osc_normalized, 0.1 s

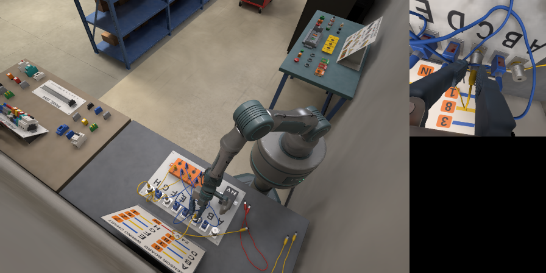R 203 -550 77, 37 -35 -86, 72 70 2, 22. Base. Camera 493 -655 1254, -52 18 -84, 25 97 5

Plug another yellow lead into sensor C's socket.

[0.004, 0.012, 0.012, 0.000, 0.000, 0.000, 0.51, 0.000, 0.000, 0.000]
